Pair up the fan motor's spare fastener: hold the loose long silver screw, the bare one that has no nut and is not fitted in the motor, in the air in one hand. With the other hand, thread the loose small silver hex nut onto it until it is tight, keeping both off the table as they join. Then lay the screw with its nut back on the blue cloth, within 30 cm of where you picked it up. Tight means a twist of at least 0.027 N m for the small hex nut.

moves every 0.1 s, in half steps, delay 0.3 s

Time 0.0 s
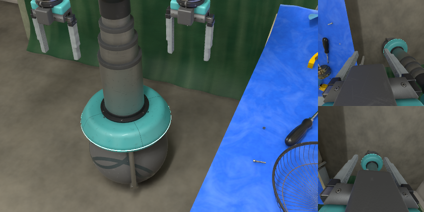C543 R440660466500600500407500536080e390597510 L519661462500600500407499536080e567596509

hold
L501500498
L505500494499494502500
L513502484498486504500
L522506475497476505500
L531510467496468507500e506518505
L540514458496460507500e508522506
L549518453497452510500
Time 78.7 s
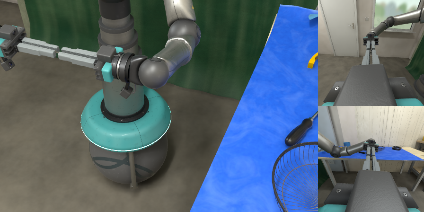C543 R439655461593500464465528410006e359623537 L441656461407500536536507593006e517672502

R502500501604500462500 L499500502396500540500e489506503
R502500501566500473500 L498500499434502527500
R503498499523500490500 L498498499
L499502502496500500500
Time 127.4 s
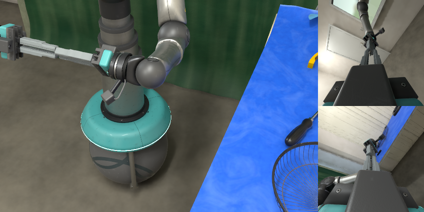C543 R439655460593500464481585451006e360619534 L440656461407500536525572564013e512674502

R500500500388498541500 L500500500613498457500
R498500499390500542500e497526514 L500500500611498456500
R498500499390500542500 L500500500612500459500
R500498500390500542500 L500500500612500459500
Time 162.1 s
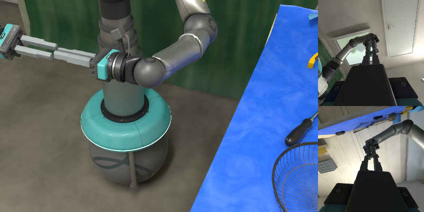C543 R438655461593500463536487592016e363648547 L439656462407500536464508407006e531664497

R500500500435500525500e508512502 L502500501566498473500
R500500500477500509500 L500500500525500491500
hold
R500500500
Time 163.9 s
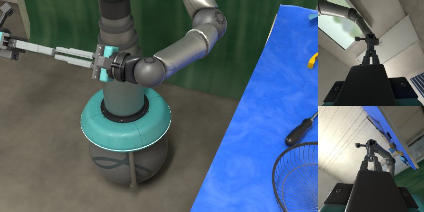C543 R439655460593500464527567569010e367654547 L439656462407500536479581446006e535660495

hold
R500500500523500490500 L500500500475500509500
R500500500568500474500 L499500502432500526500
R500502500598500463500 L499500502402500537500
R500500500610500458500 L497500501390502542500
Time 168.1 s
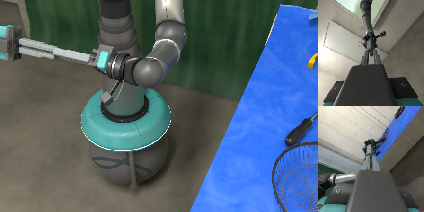C543 R439655460593500464478579443006e360621535 L438656462407500536528564571013e510674502

R502500501388500541500 L498498499612500459500
R502500501388500541500 L500500500612500459500
R501500498390500542500 L500502500611500456500
R501500498390500542500 L500502500611500456500
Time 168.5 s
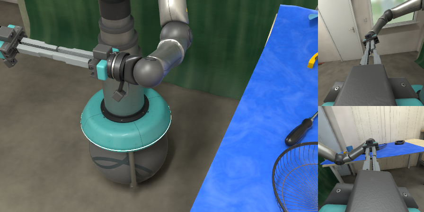C543 R439655460593500464464504407006e359627538 L438656462407500536535483592013e514673502

R500498500390500542500e502522510 L499500502610500458500
R502500501387500543500 L499500502613498457500
R502500501388500541500 L500500500613498457500
R502502501390500542500 L500500500612500459500
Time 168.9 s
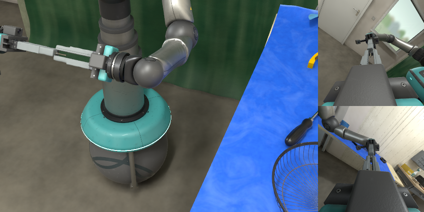C543 R439655460593500464476426437006e359633541 L438656462407500536518414547013e518672501

R500500500388500541500 L498498499612500459500
R500500500388500541500 L499498497611498456500
R501502498390500542500e508524506 L500500500611498456500
R502500501390500542500 L500500500612498459500
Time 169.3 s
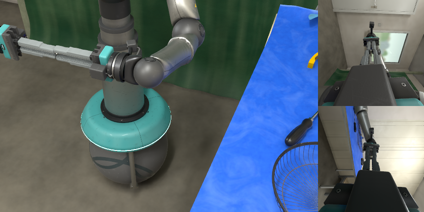C543 R439655460593500464505401512006e360639544 L438656462407500536488406468013e523669500

R502500501388500541500 L501500498612498459500
R502500501390500542500 L501498498612500459500
R499500497390500542500 L500500500612500459500e527476487
R498500499390500542500 L500500500610498458500
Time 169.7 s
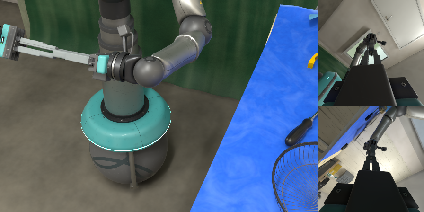C543 R439655460593500464530447579006e362646545 L438656462407500536466466412013e528666498

R500500500388500541500e515526506 L503500499610498458500
R500500500396500538500 L501500498604498462500
R501500498434500527500 L501500498567500476500
L500500500525500491500
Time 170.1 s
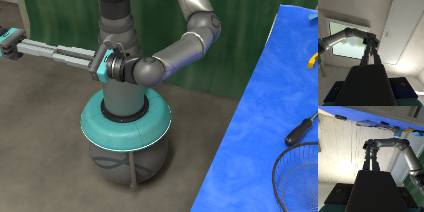C543 R439655460593500464534530589006e366652547 L438656462407500536469550419013e533661495

hold
hold
L500500500500500500487
hold
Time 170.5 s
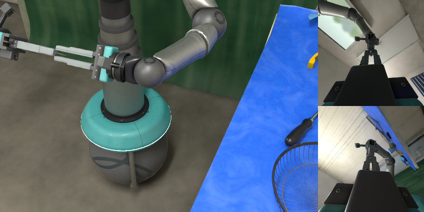C543 R439655460593500464526567569006e367654547 L438656462407500536479581446013e535659495

R500500500498500499500
hold
R500500500508500497500 L500500500492500503500
R499500502547500484500 L500500500455500517500
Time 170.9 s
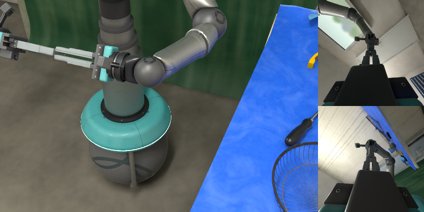C543 R439655460593500464527567569006e367654547 L438656462407500536479581446007e535659495

R499500502587500467500 L499500502413502533500
R499502502607500459500 L499500502393502541500
R500502500610500458500e484470492 L500500500390502542500
R502500501610500458500 L500500500388500541500
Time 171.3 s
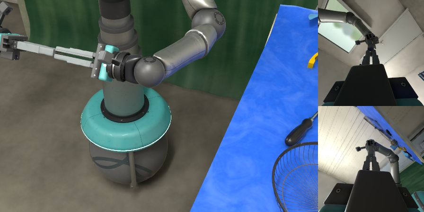C543 R439655460593500464533538586006e365652547 L438656462407500536470557423006e533661496

R500500500612500459500 L500500500387500543500
R499500502612500459500 L499498502387502543500
R500502500612500459500e487466491 L499500502388502541500
R500500500610500458500 L499500502390500542500
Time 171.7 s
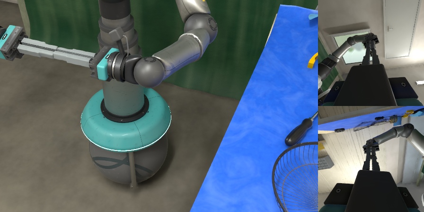C543 R439655460593500464532454583006e362646545 L439656462407500536465474410006e528666498

R500500500612500459500 L499500502389500544500
R500500500613500457500 L499500502387502543500
R500500500612500459500 L500500500388502541500
R501500498612500459500e495462484 L498502499388500541500
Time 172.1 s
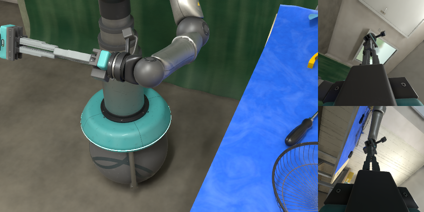C543 R439655461593500464508402520006e360639543 L439656462407499536485409461006e523670500

R500500500612500459500 L497502501387500543500
R500500500612500459500 L499500502387502543500
R501500498612500459500 L500500500388500541500
R501500498612500459500 L498500499388500541500
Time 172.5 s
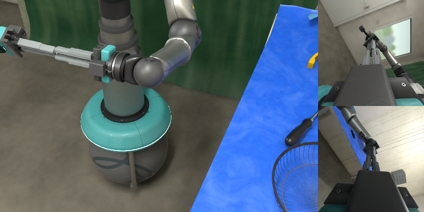C543 R439655461593500464478421443006e359632541 L438656462407500536516409540006e518672501

R500500500610500458500 L497502501387502543500
R502500501610500458500 L497500501387502543500
R503500499610500458500e505466482 L500500500390500542500
R503500499613500457500 L500500500389500544500
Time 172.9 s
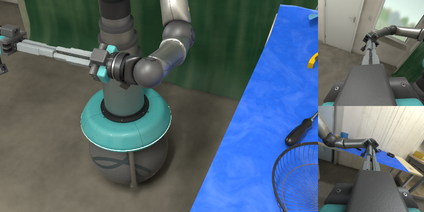C543 R438655460593500464464496407006e359627538 L438656462407500536535475590006e513673502

R501500498613500457500 L498502499387500543500
R501500498610500458500 L498500499388500541500
R502498501602500461500 L499500502396500540500
R502500501565500475500 L499500502434500527500
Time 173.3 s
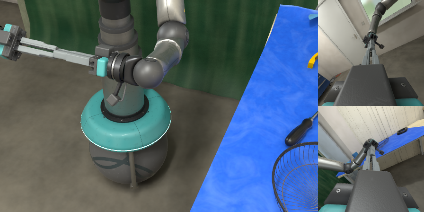C543 R439655460593500464476574437006e360620535 L438656461407500536529558576006e510674503

R500500500525500491500 L497500501475500509500
L498500499
hold
L500500500500500500510
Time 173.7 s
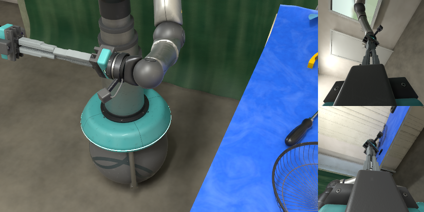C543 R439655460593500464492598480006e361617533 L438656462407500536515591539006e508675503

L500500500500500500507
hold
hold
R502500501494500503500 L500500500506500497500
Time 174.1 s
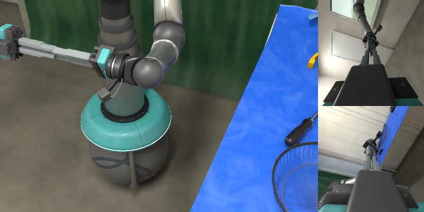C543 R439655460593500464492598480006e361617533 L438656461407500536515591538013e508675503

R502500501455500517500e499506502 L500500500545500483500
R502500501414498532500 L498500499586500468500
R500500500393498541500 L497500501607500459500
R500500500390500542500 L499500502611500456500
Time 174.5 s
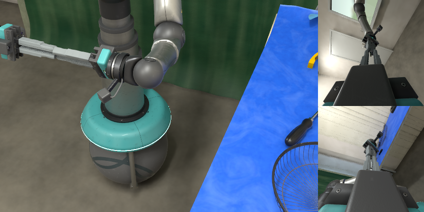C543 R439655460593500464488594468006e361617533 L438656462407500536519585550013e509674503

R503498499390500542500 L499500502611500456500
R503498499390500542500 L500502500611498456500
R502498501388500541500 L500502500613498457500
R502498501388500541500e498526512 L499500502612500459500
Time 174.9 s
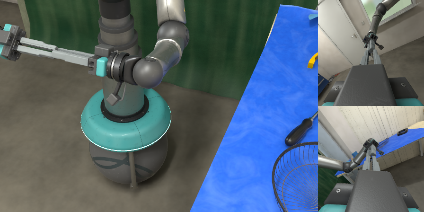C543 R439655460593500464466536413006e359624537 L438656462407500536536516592013e512673502

R502502501387500543500 L500498500612500459500
R502502501390500542500 L499498497613500457500
R502500501390500542500 L500500500611500456500
R502500501388500541500 L500500500610498458500
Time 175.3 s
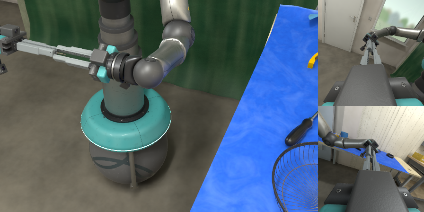C543 R439655460593500464469451419006e359630540 L438656462407500536527434570013e516673502

R502500501388500541500e503526511 L500498500610498458500
R500502500390500542500 L499500502612500459500
R501500498390500542500 L500498500612500459500
R501500498390500542500 L500500500613500457500e528484490
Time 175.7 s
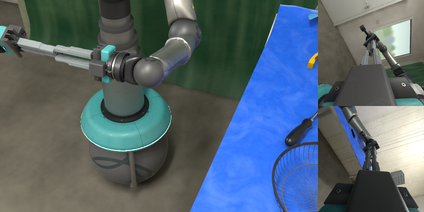C543 R439655461593500464493402483006e360636542 L438656462407500536499400498013e520671500

R500500500390500542500 L500500500611498456500
R502500501388500541500 L500500500610498458500
R502500501388500541500 L500498500612498459500
R501502498390500542500e512526506 L501500498612500459500
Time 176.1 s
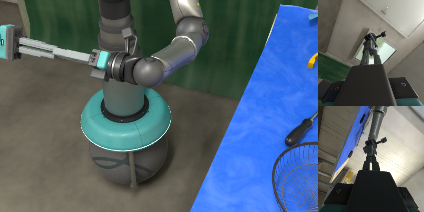C543 R439655460593501464523422559006e361642545 L438656462407500536472438427013e526668499

R501502498390500542500 L500500500612500459500
R499500497390500542500 L501500498612498459500
R500500500388500541500 L500498500613498457500
R500500500396500538500e513524505 L500498500604500460500
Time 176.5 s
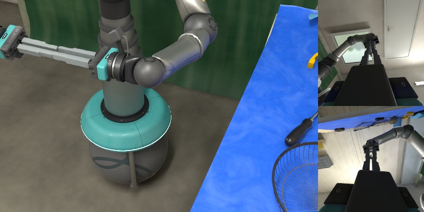C543 R439655460593500464536498593006e364649546 L438656462407500536464519409013e530664497

R500500500435500525500 L500500500565500475500
R500498500475500509500
R500500500
L500500500500500500500
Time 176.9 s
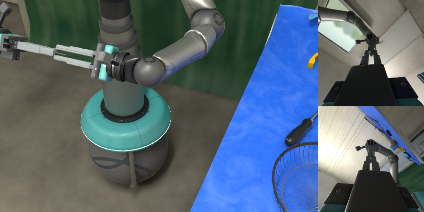C543 R439655460593500464527565571006e367654547 L438655462407500536478580444013e534660495

hold
hold
L501502498
L503502499
L503500499
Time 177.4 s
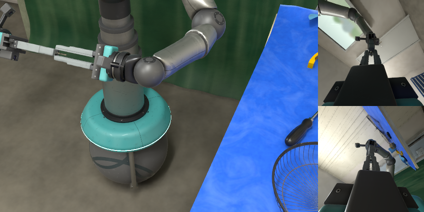C543 R439655460593500464527567569006e367654547 L438655462407500536479581445013e534660495

L503500499500500500487
hold
L500500500
hold
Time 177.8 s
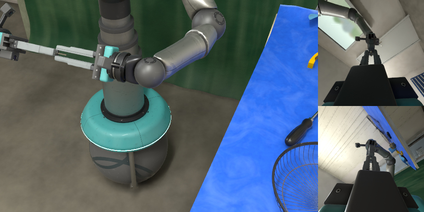C543 R439655460593500464527567569006e367654547 L439656462407500536479581445009e534660495

R500500500508500497500 L500500500492500503500
R500500500547500484500 L500500500455500517500
R500500500586500468500 L499500502414500532500
R500500500607500459500 L497500501394500539500
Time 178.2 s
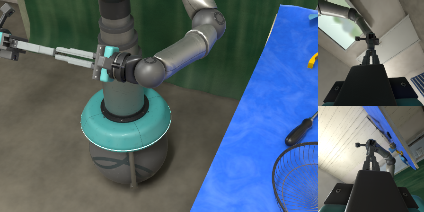C543 R439655460593500464527565571006e367654547 L439656462407500536478580444006e534660495

R500500500611500456500 L499500502390502542500
R500500500610500458500e484466492 L499500502390502542500
R500500500612500459500 L497500501387502543500
R500500500612500459500 L497500501387502543500
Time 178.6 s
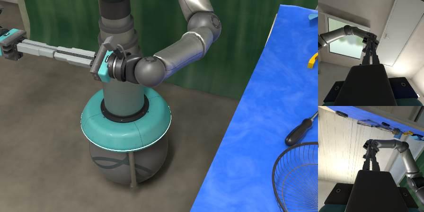C543 R439655460593499464536495593006e364649546 L439656462407500536465517408006e530664497

R502500501612500459500 L499502502388502541500
R502500501612500459500 L499500502388500541500
R502500501612500459500 L499500502387500543500
R500500500610500458500e491464486 L497500501387502543500
